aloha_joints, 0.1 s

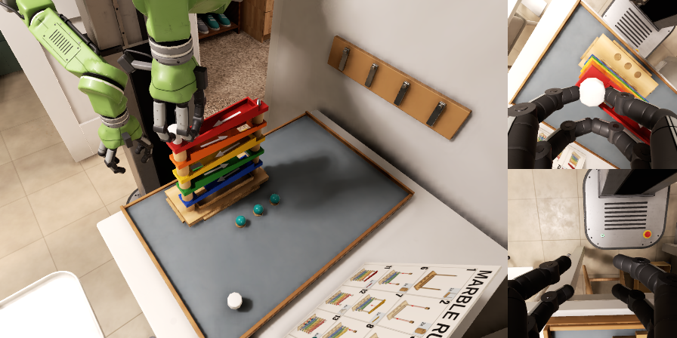R joints -9 -52 12 118 31 -99 -51, 134 -186 811, -9 0 -100, 0 100 0, 44, tips 18 -30 146, 18 30 147, -18 30 146, -18 -30 147. L joints -49 -15 80 48 60 -148 58, 354 -120 1048, 0 0 -100, -62 79 0, 21, tips 18 18 146, 18 -19 145, -18 -5 141, -18 5 141. Torso joints 831. Base. Camera 751 -303 1446, -48 44 -76, 62 78 6
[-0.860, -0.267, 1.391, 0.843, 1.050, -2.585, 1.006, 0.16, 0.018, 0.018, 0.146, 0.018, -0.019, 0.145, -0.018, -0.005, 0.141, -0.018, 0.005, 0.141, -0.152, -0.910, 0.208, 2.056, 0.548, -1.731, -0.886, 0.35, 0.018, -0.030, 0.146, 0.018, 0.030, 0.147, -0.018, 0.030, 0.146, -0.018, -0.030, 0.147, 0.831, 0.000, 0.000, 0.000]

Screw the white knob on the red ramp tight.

[-0.857, -0.248, 1.392, 0.822, 1.051, -2.577, 0.765, 0.05, 0.019, -0.016, 0.127, 0.018, 0.025, 0.117, -0.018, 0.024, 0.121, -0.018, -0.024, 0.121, -0.151, -0.905, 0.196, 2.066, 0.549, -1.735, -0.885, 0.35, 0.018, -0.030, 0.146, 0.018, 0.030, 0.147, -0.018, 0.029, 0.146, -0.018, -0.030, 0.147, 0.831, 0.000, 0.000, 0.000]
